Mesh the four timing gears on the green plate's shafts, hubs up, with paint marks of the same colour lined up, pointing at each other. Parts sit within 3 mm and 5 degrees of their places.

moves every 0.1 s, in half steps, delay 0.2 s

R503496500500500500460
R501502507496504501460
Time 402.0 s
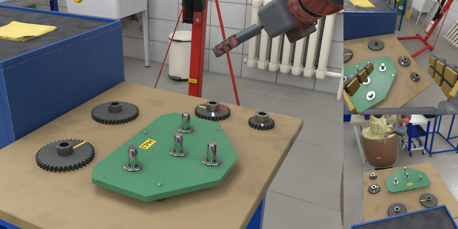C525 R537548454467551579583476550132e605419414

R499510520491512502460
R496524544487522504500
R492542569481530503460
R490556590478534506460
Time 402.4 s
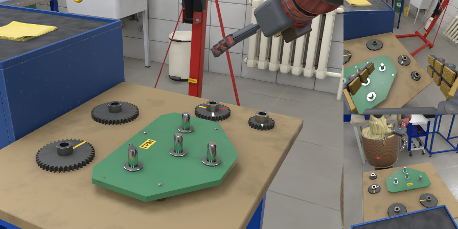C525 R536550456471554579586478547126e604420414

R488564600477536507460
R491568600480536507460
R492570599480536507460
R492574599481534509500
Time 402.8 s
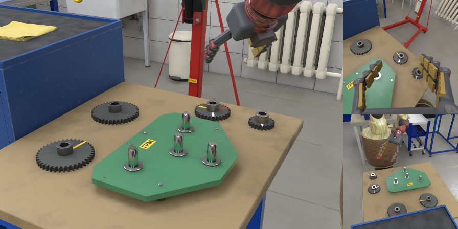C525 R533564477490566574596488524086e589426424

R492576599482534510500
R494578592482534510500
R493576582482534510500
R494568562487528509500
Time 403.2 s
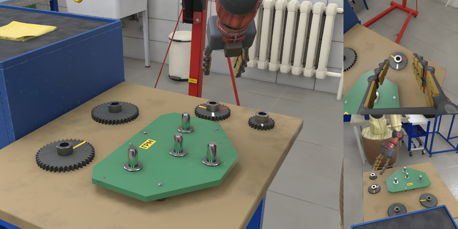C525 R531578495502574567600495504055e579432434

R498554540491522508500
R502534517494512505500
hold
R503500500
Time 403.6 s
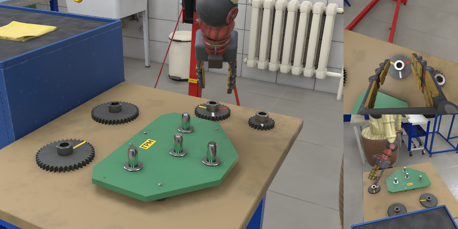C525 R530592506510580559599499485055e569442446

hold
hold
hold
hold
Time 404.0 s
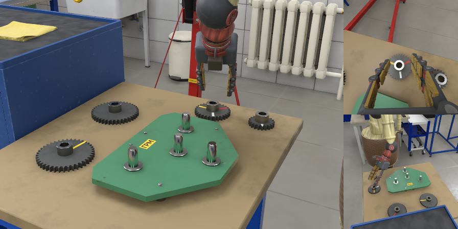C525 R530593507509581558599500484055e568443448

R503494500
R504494499
hold
hold
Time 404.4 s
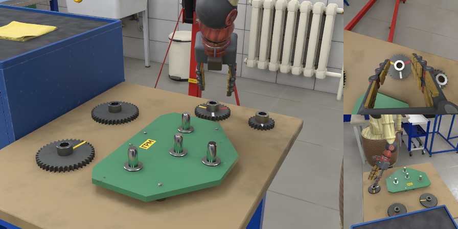C525 R530593507509581558599500485055e569443447

R503496500
hold
R503500503500502500500
R498518507
R495536512499502501500
R497546508
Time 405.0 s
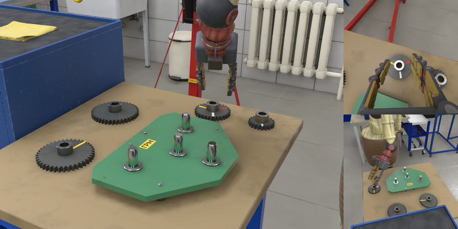C525 R530593507510581558599500484055e568443448

R498540504
R501530499
R504518499
R504508499
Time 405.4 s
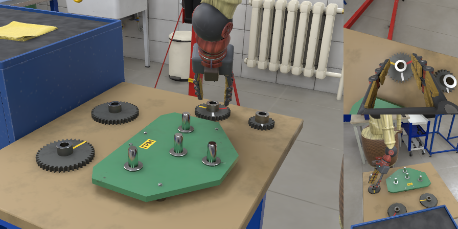C525 R529601509510581558599500483055e564450450

hold
hold
R503496500500500500460
R503496500500500500460
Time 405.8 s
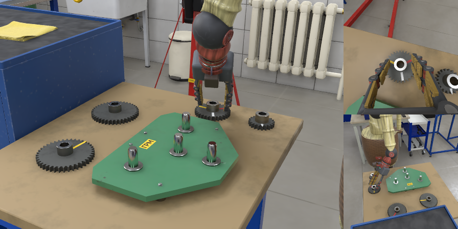C525 R529604508510581558599500483055e563452451

R503496500500500500460
hold
R503498500500500500460
R503498500500500500460
R503498500500500500465
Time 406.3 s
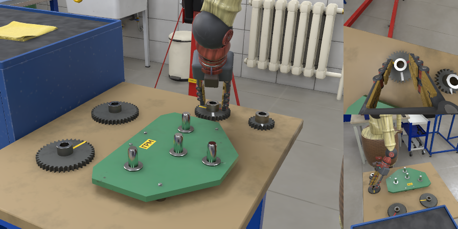C525 R529604508510581558599500483039e563452451

hold
hold
hold
hold
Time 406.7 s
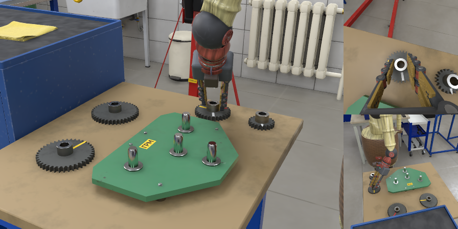C525 R529604508510581558599500483033e563452451

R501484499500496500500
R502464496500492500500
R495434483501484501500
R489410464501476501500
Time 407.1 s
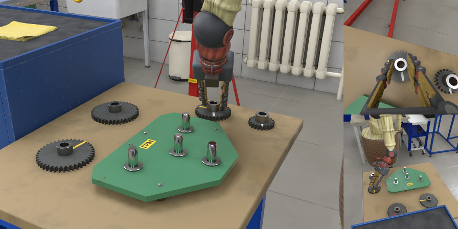C525 R529603508509581558599499485033e563452451

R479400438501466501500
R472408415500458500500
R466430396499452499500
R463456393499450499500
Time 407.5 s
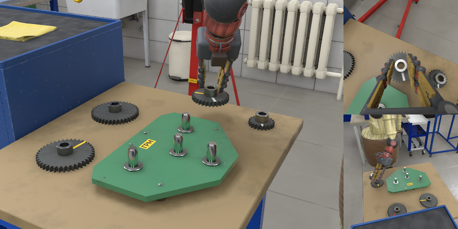C525 R526586499497581559600501504016e573439443

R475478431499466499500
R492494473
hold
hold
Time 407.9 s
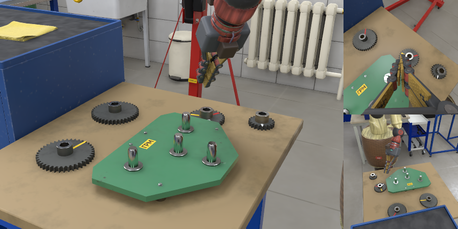C525 R520578482482581556595500531000e582431432

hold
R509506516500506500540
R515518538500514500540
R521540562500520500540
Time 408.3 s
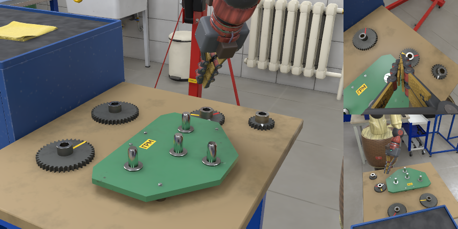C525 R520579483482581556595500531000e582431433

R525554572501522501540
R523556558501520501540
R515546535501514501540
R509524513501508501540
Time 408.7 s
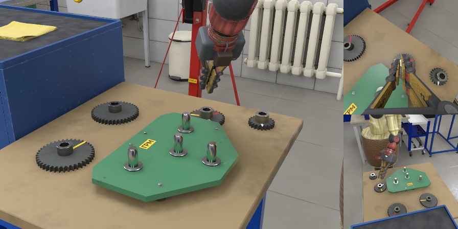C525 R523588495490581558598500518006e576437439

R506506503501502501537
R504496499
hold
hold
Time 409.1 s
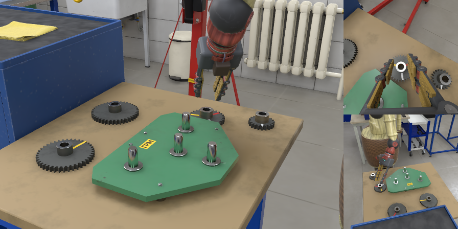C525 R524593498492581558599500513041e573442442

hold
R500500500
R501514501
R503532500
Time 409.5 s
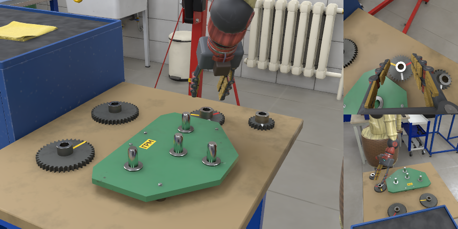C525 R524593498492581558599500513055e573442442

R503544500
R503542500
R503532500500500500500
R503520500
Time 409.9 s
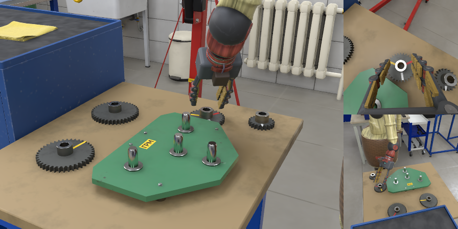C525 R524600498492581558599500513055e570447443

R503508497
hold
R503496500
hold
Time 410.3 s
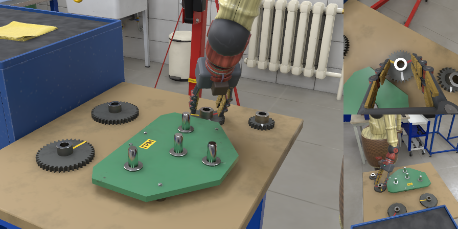C525 R524604498493581558599500513055e568451444

hold
R503498500500500500460
R503496500500500500460
R503496500500500500460
hold
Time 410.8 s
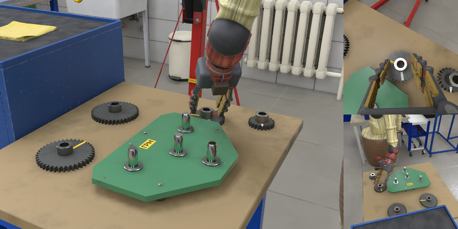C525 R524604498492581558599500513055e568451444

R503498500500500500460
R501498499500500500460
hold
hold
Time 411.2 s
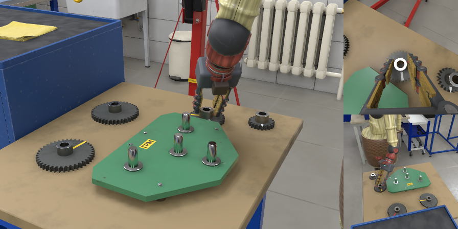C525 R524604498492581558599500513033e568451444

hold
hold
R503486500
R503464500
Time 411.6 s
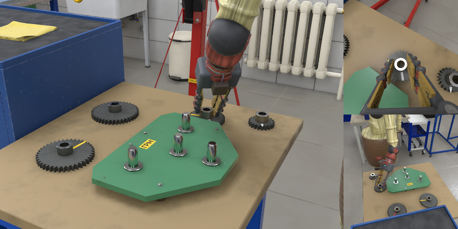C525 R524604498493581559599500513033e568451444

R497430494500494500500
R495398480501486501500
R488384454501474501500
R478390425501464501500
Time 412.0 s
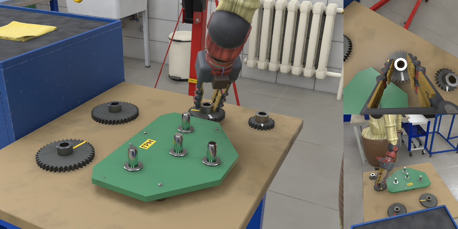C525 R524599498492581558599499515033e571446443

R467414401500456500500
R461442385500452500500
R458468376500450500500
R457488372500448500500
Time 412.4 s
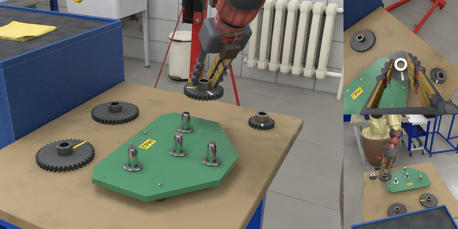C525 R520578484478581555593500537033e584431433

R460506375500448500500
R462520383499450501500
R472528409497456500500
R483530442497466500500
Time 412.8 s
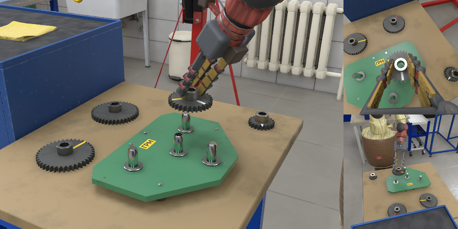C525 R511576459461581545575499566033e590429424

R494522476499480501500
R500508492
hold
hold
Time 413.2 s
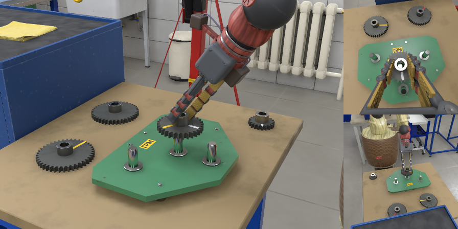C525 R506583445452581534557500582033e590435422

hold
R497500500500498497500
R494504500499498496500
R496508501
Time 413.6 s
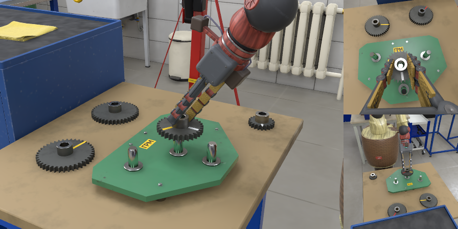C525 R506583445452581533556500583033e591435422

R500508500
R506512500
R504514499
R503520500
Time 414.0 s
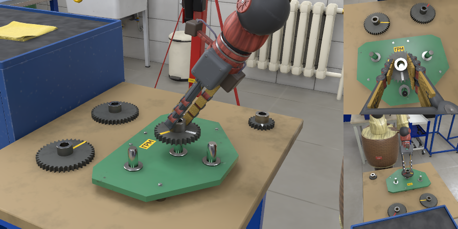C525 R505586445453582532556499583033e588437422

R500524500
R503522500
R503516500
R501512499
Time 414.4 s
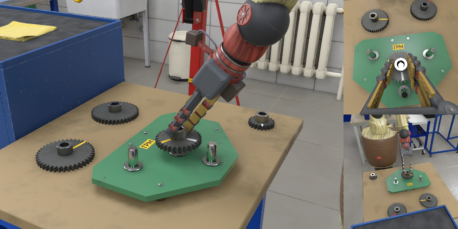C525 R505591445454582532556499583033e585441422

R500514500500500500512
R500508500
hold
hold
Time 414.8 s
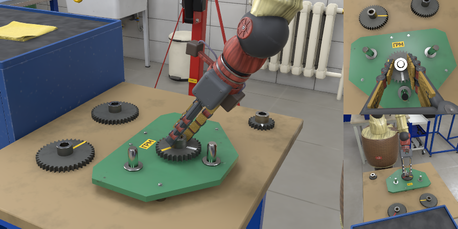C525 R505596445453582533556499583033e584445422

hold
hold
hold
hold
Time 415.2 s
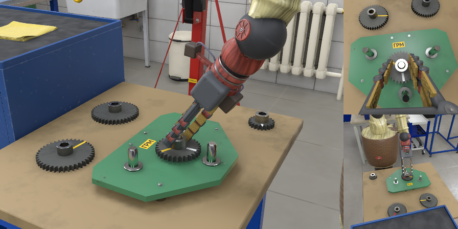C525 R505596445453582532556499583045e584445422

hold
hold
R503478500500500500510
R499456501
R471436504
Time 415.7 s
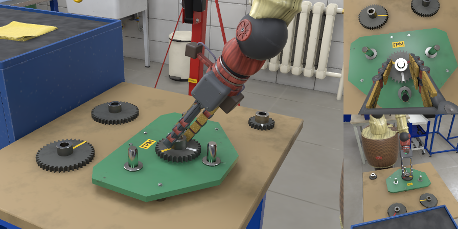C525 R505596445453582532556499583045e584445422

R440434508500500503500
R403448512501498504500
R383470517
R375488516503498503500
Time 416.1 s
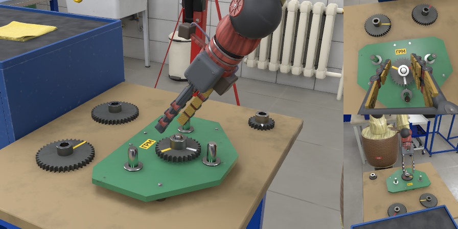C525 R500585446452582532556500583055e584437423

R375496516501498504500
R378504513501498504500
R379512515503498506500
R386524514503498506500
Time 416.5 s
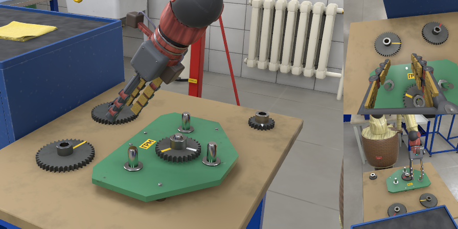C525 R474583449451581533555499584055e568439424

R400532515
R430534509501498504500
R460532506
R487518501501498504500
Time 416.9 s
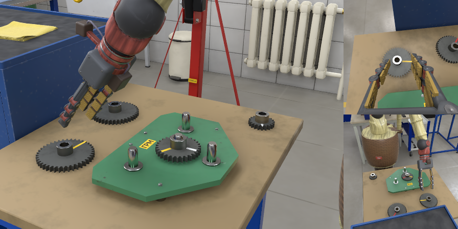C525 R451588452449580533554500584055e551449426

hold
R504496499
hold
hold
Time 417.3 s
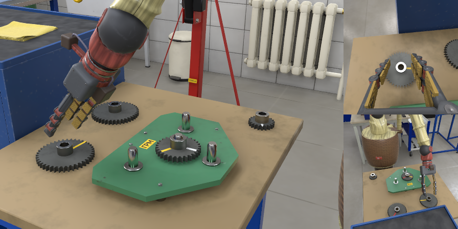C525 R445593453448579533553500585055e547455426

R501516499
R501532499500498503500
R504544499
R503538500
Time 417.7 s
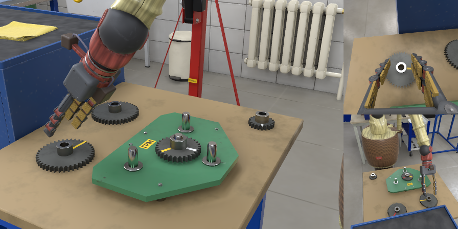C525 R445594453447578533553500585055e547456427

R503530500
R503520500
R503508500
hold
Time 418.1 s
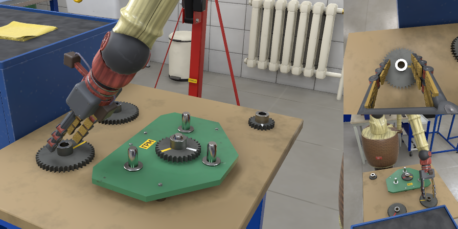C525 R445603453447578532552500585055e545464427

hold
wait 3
R504496502500500500460
R504496502500500500460
R503496500500500500460
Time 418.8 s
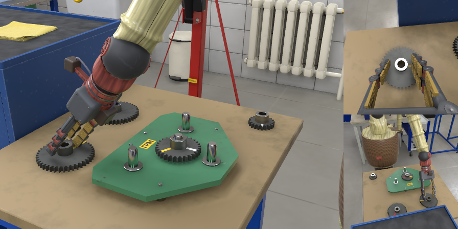C525 R445604453446578532552501585055e545466427

hold
R504496499500500500460
R504496499500500500460
R503496500500500500463
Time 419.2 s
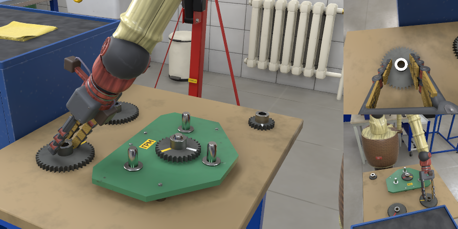C525 R445604453447578532552500585041e545466427

hold
hold
hold
R503488500
